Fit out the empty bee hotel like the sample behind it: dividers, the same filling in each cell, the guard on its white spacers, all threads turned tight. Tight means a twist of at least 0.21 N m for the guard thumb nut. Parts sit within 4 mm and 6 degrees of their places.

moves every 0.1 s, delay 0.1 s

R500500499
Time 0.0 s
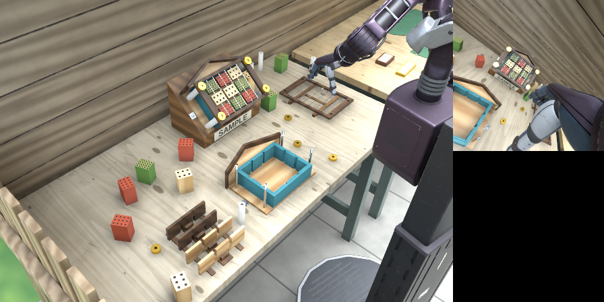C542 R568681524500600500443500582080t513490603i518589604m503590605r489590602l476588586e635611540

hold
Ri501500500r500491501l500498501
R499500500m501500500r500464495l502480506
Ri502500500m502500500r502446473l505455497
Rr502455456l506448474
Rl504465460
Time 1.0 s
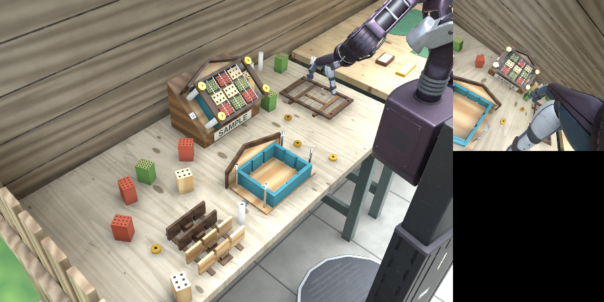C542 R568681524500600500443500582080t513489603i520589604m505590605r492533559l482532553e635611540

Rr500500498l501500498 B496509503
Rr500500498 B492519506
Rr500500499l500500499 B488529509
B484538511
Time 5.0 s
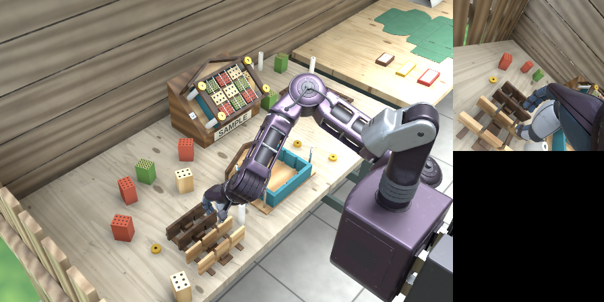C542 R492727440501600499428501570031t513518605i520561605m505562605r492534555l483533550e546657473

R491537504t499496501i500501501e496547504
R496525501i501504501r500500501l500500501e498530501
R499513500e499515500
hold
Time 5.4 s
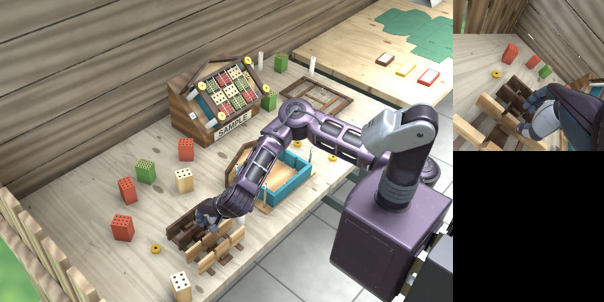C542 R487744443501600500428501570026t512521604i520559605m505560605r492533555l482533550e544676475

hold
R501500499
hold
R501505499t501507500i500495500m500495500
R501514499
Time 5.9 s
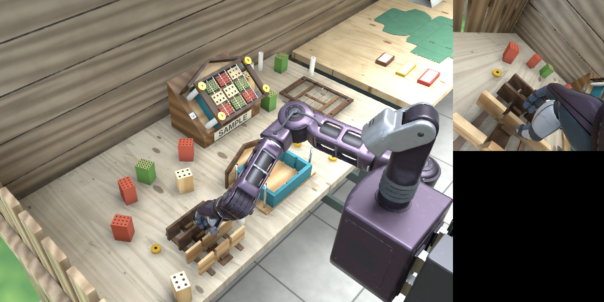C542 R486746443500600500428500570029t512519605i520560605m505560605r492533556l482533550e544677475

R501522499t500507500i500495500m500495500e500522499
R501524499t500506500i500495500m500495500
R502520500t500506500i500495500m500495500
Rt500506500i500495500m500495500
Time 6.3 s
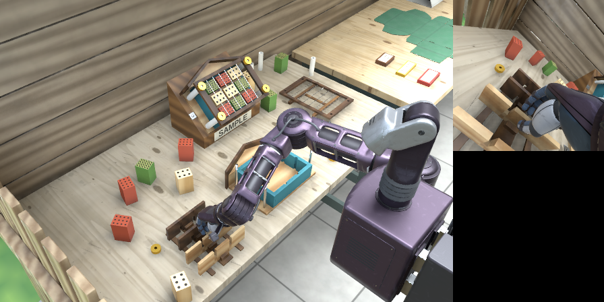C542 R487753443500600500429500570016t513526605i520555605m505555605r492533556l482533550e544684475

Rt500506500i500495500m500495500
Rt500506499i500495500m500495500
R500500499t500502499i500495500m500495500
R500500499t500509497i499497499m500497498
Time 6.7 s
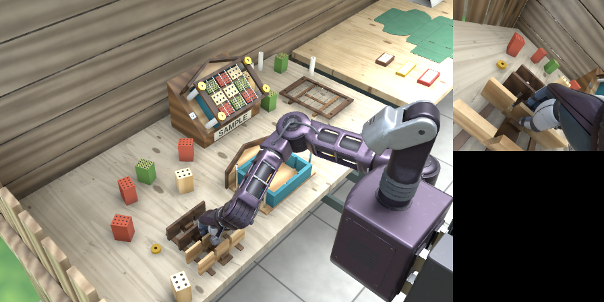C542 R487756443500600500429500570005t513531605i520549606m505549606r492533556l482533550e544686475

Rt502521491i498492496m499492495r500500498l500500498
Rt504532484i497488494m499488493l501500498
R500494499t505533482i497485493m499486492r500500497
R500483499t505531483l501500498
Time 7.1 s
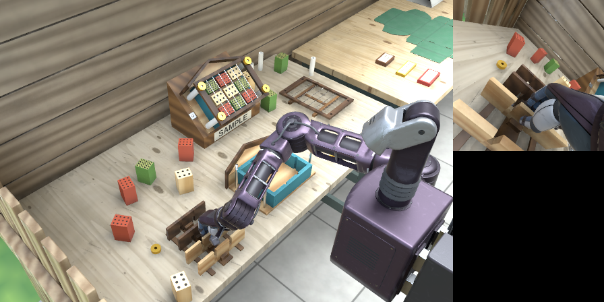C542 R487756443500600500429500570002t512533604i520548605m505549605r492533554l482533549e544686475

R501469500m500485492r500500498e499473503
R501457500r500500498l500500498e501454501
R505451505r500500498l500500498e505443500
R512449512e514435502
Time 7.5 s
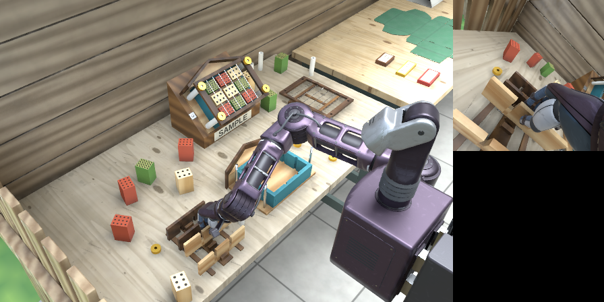C542 R487746443500600500429500570002t513533605i521548605m500547605r492533552l483533547e544676475

R522458522t503531483r500500498l500500498e524437506
R530471532e533450514
R536483539e539470524
R538493542i495484492r500501498l500501499e542486529
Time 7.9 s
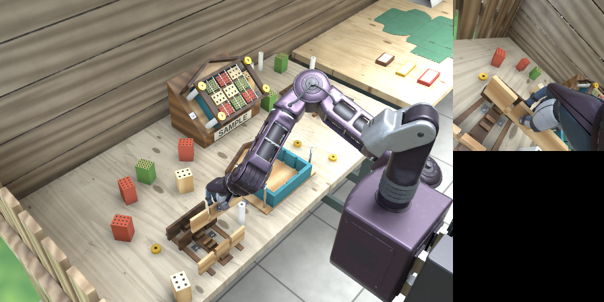C542 R494729451499600500428500570002t513533605i521548605m500547604r492533550l482533545e553653478

R538498543
R538500542e548503531
R538500541t501530483i503482492r499501499l500501499e552506530
R538500541t498528484i503480491m503491494
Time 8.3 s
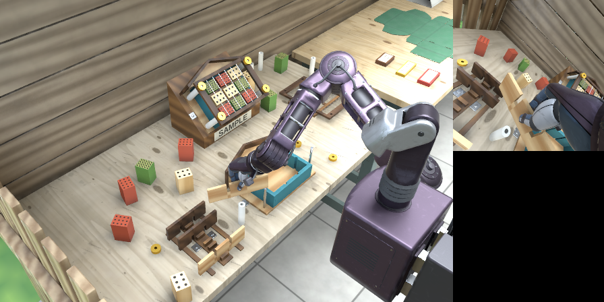C542 R509727468499600500428500570000t516535604i513551605m501544603r492534548l482534544e571649490

R538500541t496527485i503479491m503492495
R537500540e562516520
R538500541t495529483i495482492m502488493r500501500l500501500e567527518
R538500542t497531483i494487494e567531512
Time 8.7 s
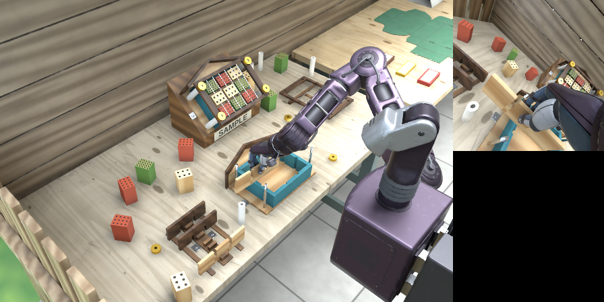C542 R523727483500600500428500570002t516534605i523548605m503547605r491535547l482534543e594653500

R536506540e562530506
R532515535t505530484i496490496m497486493e550530501
R523522525t512527486m495484492
R512524513t517524487i500493496m495483491
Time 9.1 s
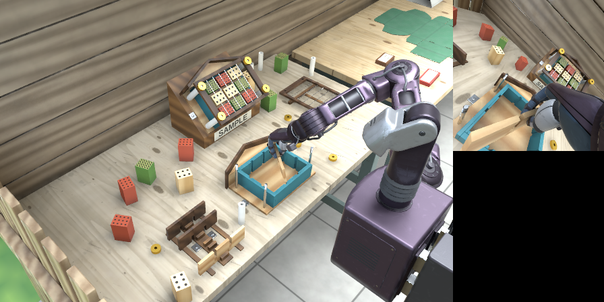C542 R539730501500600500428500570000t499540600i517540602m509551606r491536547l481535543e618665503

R503518503
hold
R499502499
hold
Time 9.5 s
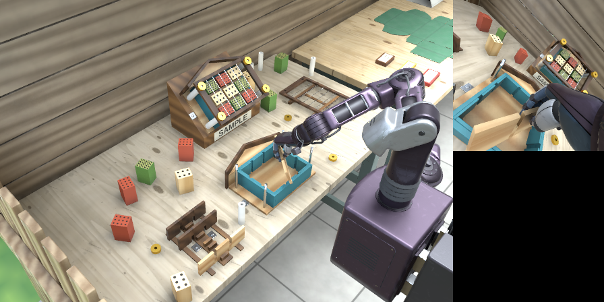C542 R542737504500600500428500570000t497542599i520539602m505552607r491536547l481535543e621670503

hold
hold
hold
R499499498
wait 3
Ri497494497m499480489l501498502
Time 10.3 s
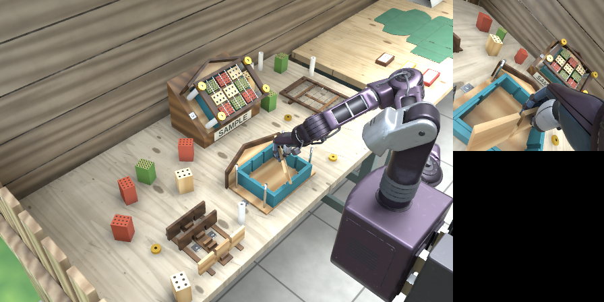C542 R542737504500600500428500570000t497542599i520539601m505552607r491536547l481535543e621670503

hold
Rm499481490r500501499
Rt518522490l501498502
Rt518521490i500496498m497482491
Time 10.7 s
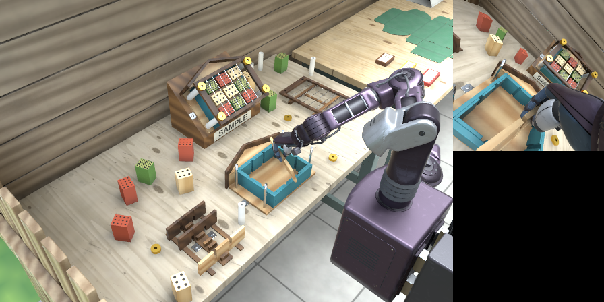C542 R542737504500600500428500570000t497542599i517538601m505552606r491536547l482533545e621670503

Rt520523489i500494497l501499501
hold
hold
hold
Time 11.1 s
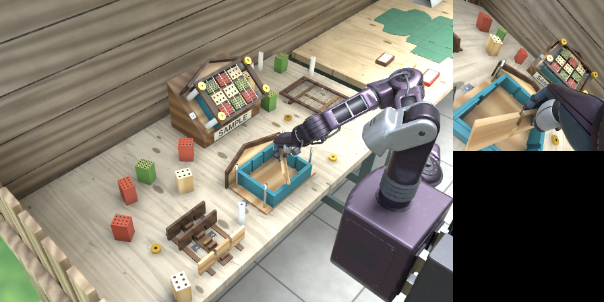C542 R542737504500600500429500570000t496541599i519539602m502552607r491536547l483532546e621670503

R498499499 B500500499
R495499499500499500500 B499501496
R492499499500498500500 B497501493
R488499499500497500500 B495502489
R485499499501497500500 B493502485
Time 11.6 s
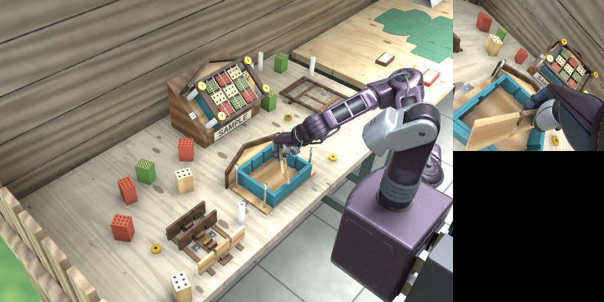C542 R541737504500600500428500570000t496541599i519539602m502552607r491536547l483532546e621670503

R482499500501496500500 B492503483
R479499500500496500500 B492503481
R477499500500496500500 B491504479
R476500500500495500500 B491504478
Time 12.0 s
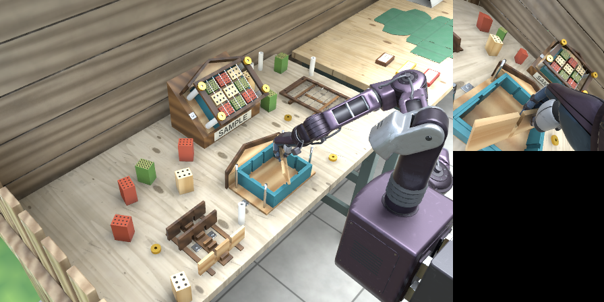C542 R542737504500600500428500570000t496541599i519539602m502552607r491536547l483532546e621669499

R476499500500495500500 B491504478
R477499500500495501500 B491504479
R479499500501496501500 B492503481
R482499500501497500500 B493503483
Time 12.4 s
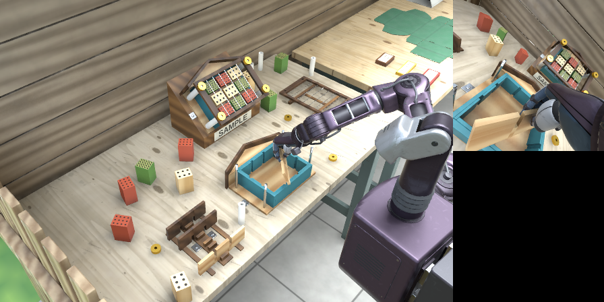C542 R542737504500600500428500570000t496541599i519539602m502552607r491536547l483532546e622668494

R484500500500497500500 B494502486
R488500500 B496502489
R492499499500498500500 B497501493
R496499499
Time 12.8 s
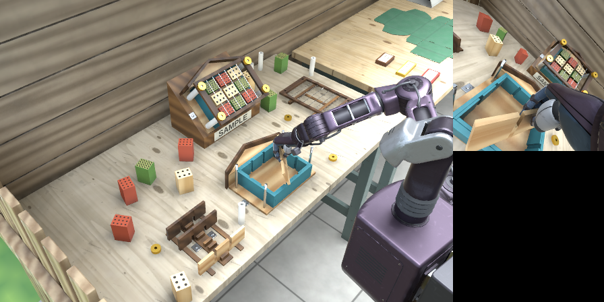C542 R542737504500600500429500570000t496541599i519539602m502552607r491536547l483532546e622668491

hold
hold
R498499500501503501500
R497498501501506503500
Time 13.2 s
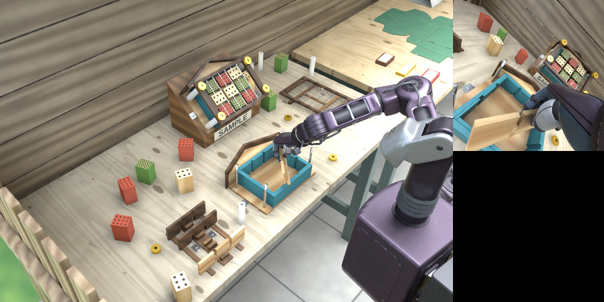C542 R542737504500600500428500570000t496541599i519539602m502552607r491536547l483532546e622668490

R495496502502511506500
R493495504503514507500
R491495505504516508500
R490495505504517508500
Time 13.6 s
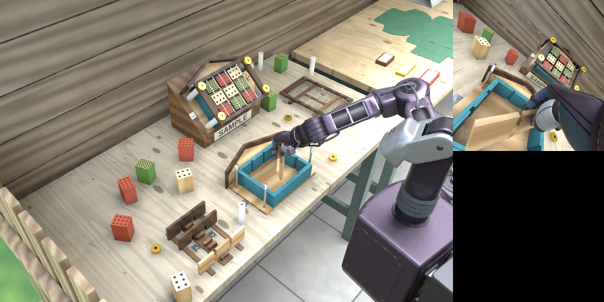C542 R539736506493600503440493580000t496541599i519539602m502552607r491536547l483532546e621670491

R491496505504518509500
R491496505504518509500
R492498504504518509500
R492498503504518509500
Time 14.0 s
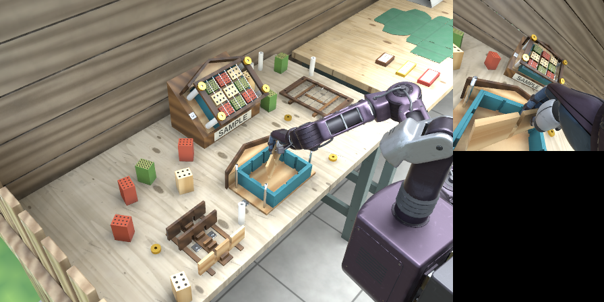C542 R536735508484598510460484590000t496541599i519539602m502552607r491536547l483532546e617673491

R494500502503517508500e482501499
R494500502503517508500e481496499
R495501502504517508500e479494498
R495502501504516508500e477496497
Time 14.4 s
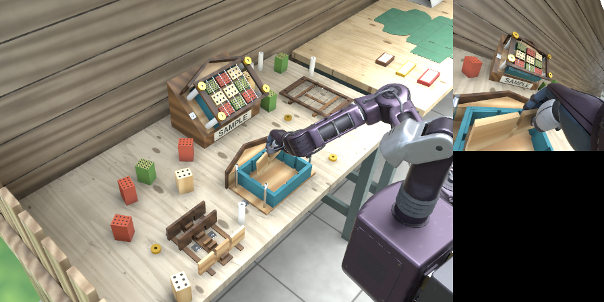C542 R533734510476595519484477596000t496541599i519539602m502552607r491536547l483532546e610675491

R495507502503511505500e481497497
R495510502501506503500e483498497
R497508501e490498498
R498503499500501500500
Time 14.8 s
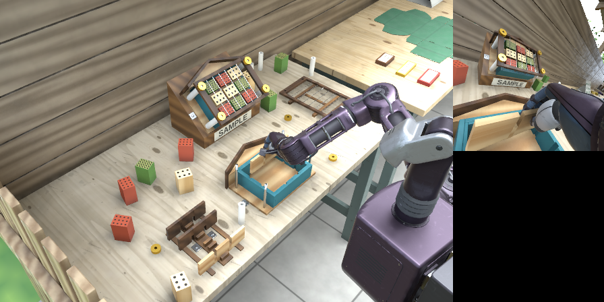C542 R531738512472592527503473596000t496541599i519539602m502552607r491536547l483532546e602673490

hold
R500499499
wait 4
R501499498
hold
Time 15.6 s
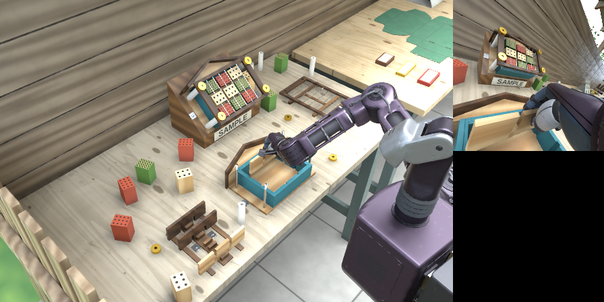C542 R531738512472592527503473596000t496541599i519539602m502552607r491536547l483532546e601673490

hold
hold
R499502498503499498500
R498505498504499496500e487499497
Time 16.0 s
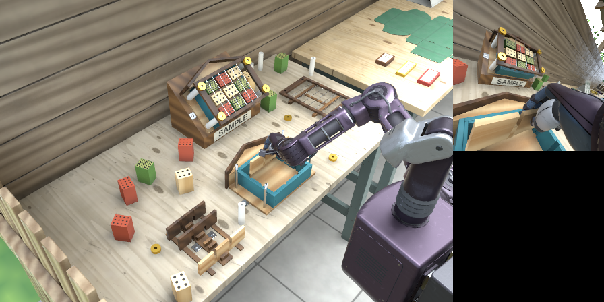C542 R531738512472592527503473596000t496541599i519539602m502552607r491536547l483532546e601673490

R498508498504500497500e487498497
R499509498e489496497
R499507497500500500500e493497498
R499503498e494496498
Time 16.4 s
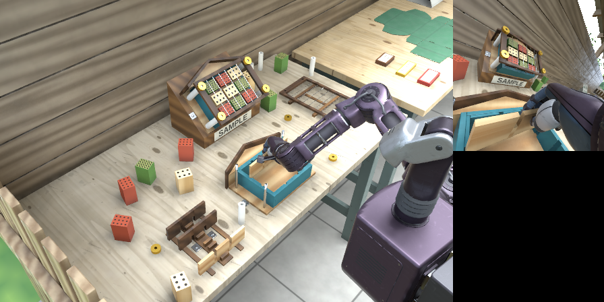C542 R530741512475592531502468595000t496541599i519539602m502552607r491536547l483532546e597672489

R500502498498500502500e498496499
R501504499496500504500e502496500
R501506500e503502501
R501507500e502504501
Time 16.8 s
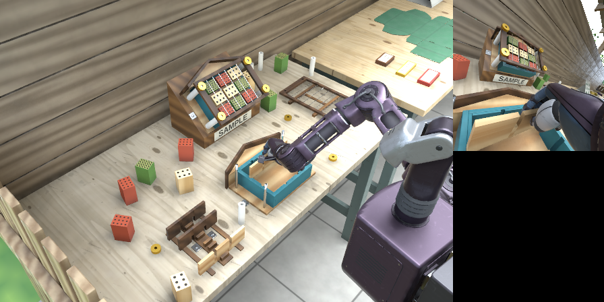C542 R531743512472592528503472596000t496541599i519539602m502552607r491536547l483532546e596671488

hold
R500502499
hold
hold
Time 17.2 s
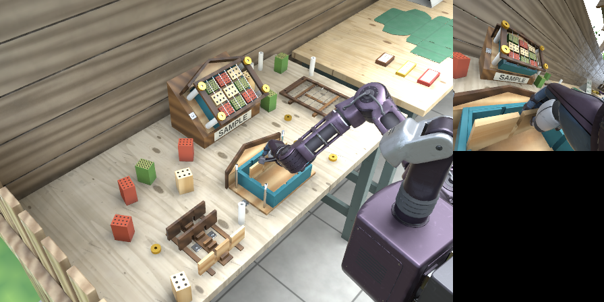C542 R531745512471592527503472596000t496541599i519539602m502552607r491536547l483532546e596672489

hold
R500505499
R500512499
R500517499
R500517499
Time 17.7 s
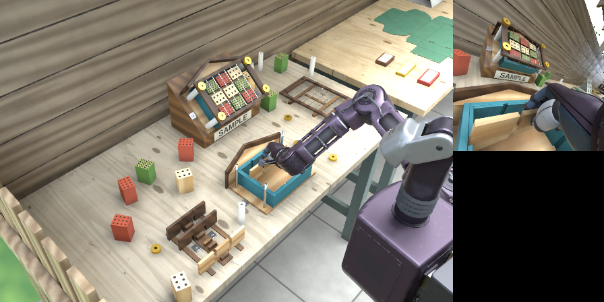C542 R531748512471592527502472596000t496541599i519539602m502552607r491536547l483532546e596674489

R500516499
R500515498
R500509498
hold
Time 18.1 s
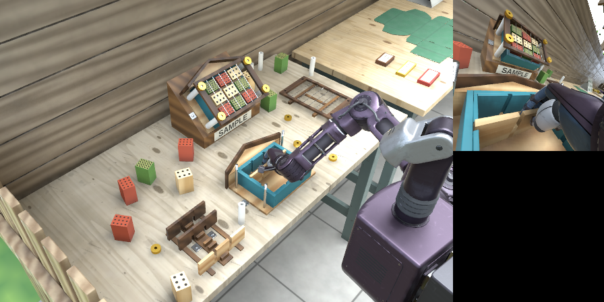C542 R531755512472592527503472596000t496541599i519539602m502552607r491536547l483532546e594679488

hold
R500500499t515519492i499495497m502486493
Rt506506499i500498499m500495498
Rt500499500i500501500m499501500
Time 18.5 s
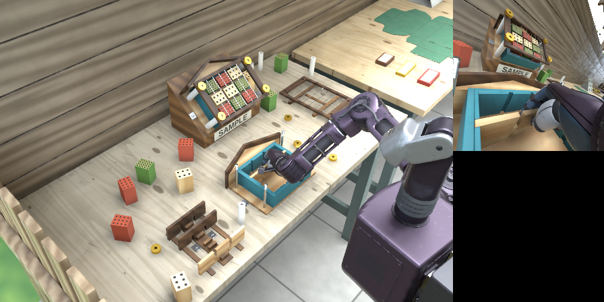C542 R531755512471592527503472596000t496541599i519539602m503552607r491536547l483532546e594679488

Rt500496500i500503500m499503500
Rt501495501i500505501m499505500
Rt507477503i502520502m500514498r500498503l500500501
Rt513468504i501519503m500521497r500499503
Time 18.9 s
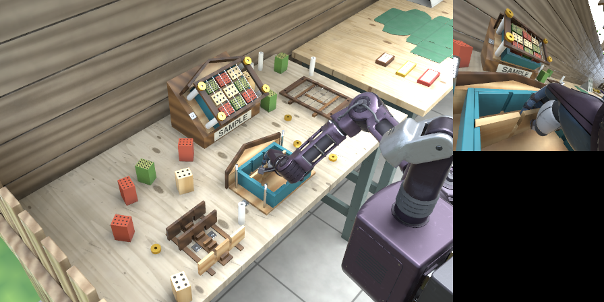C542 R531755512471592527503472596001t495536600i519543603m501556607r491536547l483532546e594680488

Rt513475503i500519502m503514498r500498506l500501503
Rt511489502i499511501m503503500r500500504
Rt507499501i500507500l500500502
Rm502496500r500500502
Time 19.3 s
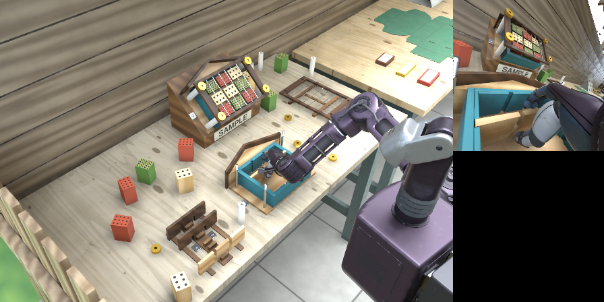C542 R531755512472592527503472596046t508510604i520564605m504572605r492534552l482533548e594680488

Ri500502500m501498500l500500501
Rr500500502
hold
Rr500500501
Rr500499501
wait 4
R500497498
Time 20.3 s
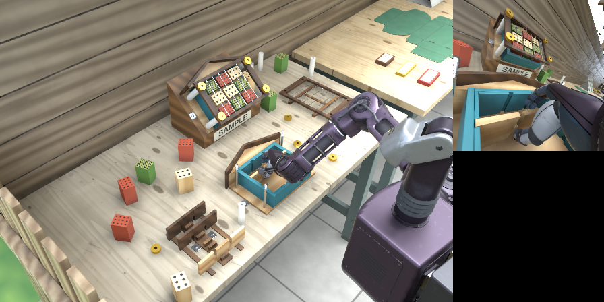C542 R531755512471592527503472596044t512511604i520568605m505568605r492534555l482533550e594680488

R500488498
R499478499
R499469498499497499500
R497465494499494497500
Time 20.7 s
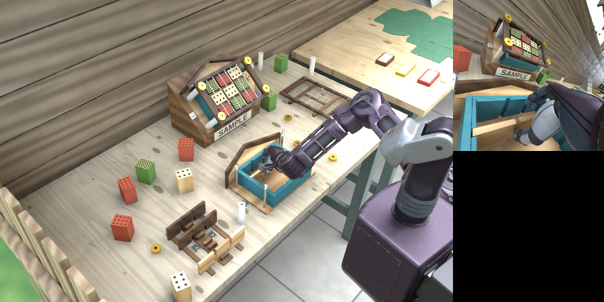C542 R531750512471592527502472596044t512511604i520568605m505568605r492534555l482533550e595677488

R492465482498490495500
R485471468497486493500
R480482456497485492500e483477491
R477491450498486493500
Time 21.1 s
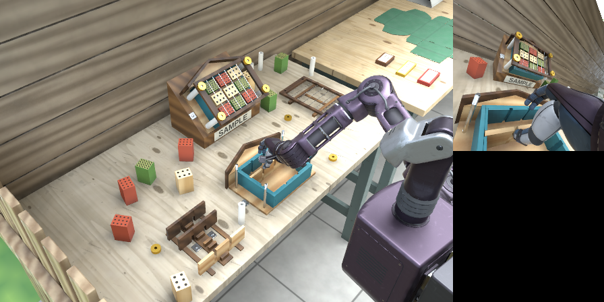C542 R527737503475595520486476596044t512511604i520568605m505568605r492534555l482533550e597666488

R476497449498487493500
R476499449497487493500
R477499448497487493500
R477499448497487494500
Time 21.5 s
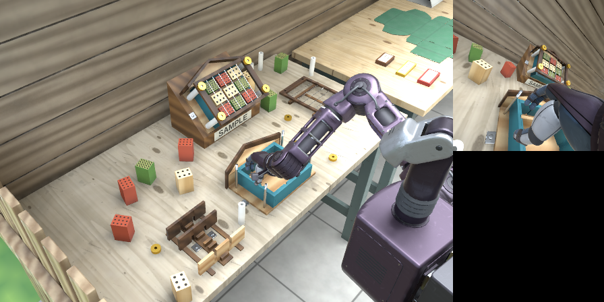C542 R518736483481597513466481592044t512511604i520568605m505568605r492534555l482533550e586662483

R476499447498487494500
R476500448498487494500
R476500448497487493500
R476500448497487493500
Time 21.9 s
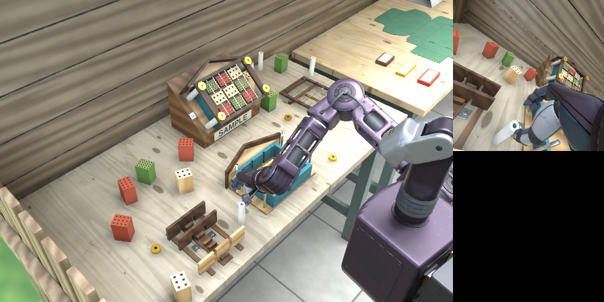C542 R509736463488599507449487585044t512511604i520568605m505568605r492534555l482533550e574661476

R476500447497487494500e473510480
R477502448497487494500e476526485
R479510453498488494500e480540489
R482518461498489495500e483548490
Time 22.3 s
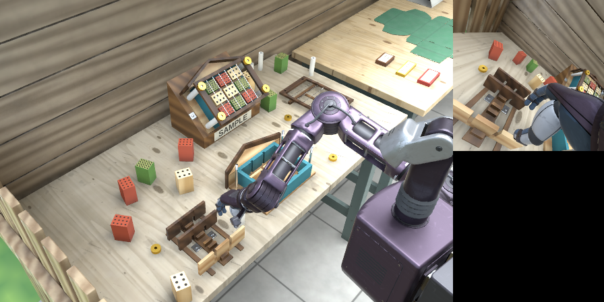C542 R501737445495600502436495577044t512511604i520568605m505568605r492534555l482533550e563665468

R489523475499493497500e489540492
R495521489
R500514497
hold
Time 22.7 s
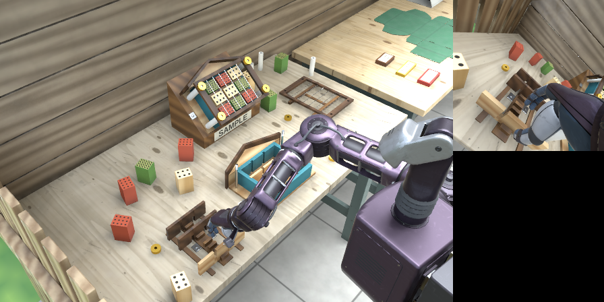C542 R496745434501600501428500570044t512511604i520568605m505568605r492534555l482533550e557680464

hold
hold
R500500500
hold
hold
R500500500
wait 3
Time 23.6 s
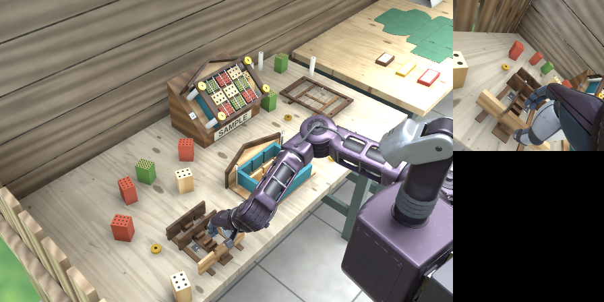C542 R496746434500600501428500570044t512511604i520568605m505568605r492534555l482533550e557681465

R500510499t500511500i500489500m500489500e502516501
R501519499499500500500t501508500i500496500m500496500e503525501
R501525499t500504500i500496500m500496500e503527500
R501523499t500504500i500495500m500495500e503524499
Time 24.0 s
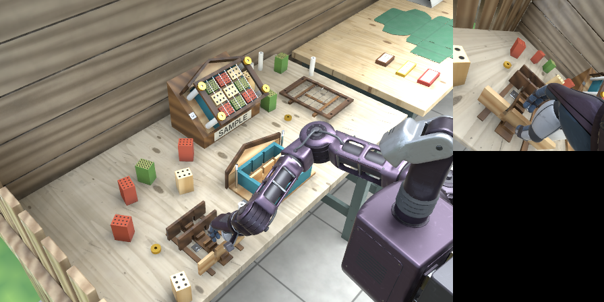C542 R496750434500600500428500570031t512518604i520562605m505562605r492534555l482533550e558686465

R500515499i500495500
Ri500495500
Rt501510498i499495499m500495498r500500499
Rt502520494i499490497m500490496r500500498l500500498
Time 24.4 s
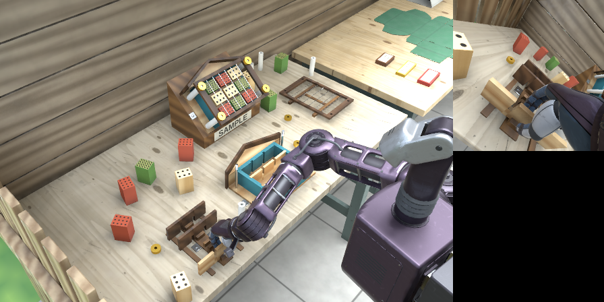C542 R496756434500600500428500570024t512521605i520557605m505557606r492534555l482533550e559692464

Rt500499500i500501500m500501500r500500501l500500501
Rt499494502i501503501r500500501l500500501
Rt499488503i501506502
Rt500500501i500497501m500497501
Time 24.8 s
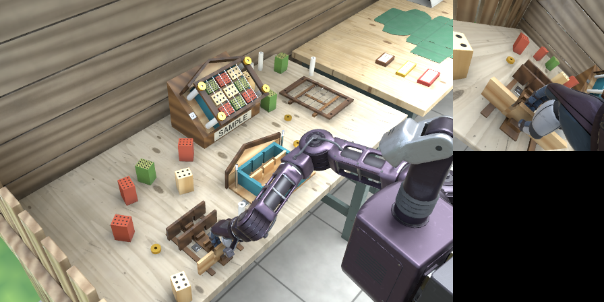C542 R496756434500600500428500570018t513525604i520556605m505556605r492534556l482533550e559692464

Rt500505500i500495500
Rt500507500i500493500m500495500
Rt500506500i500493500m500494500
Rt500505500i500494500m500494500
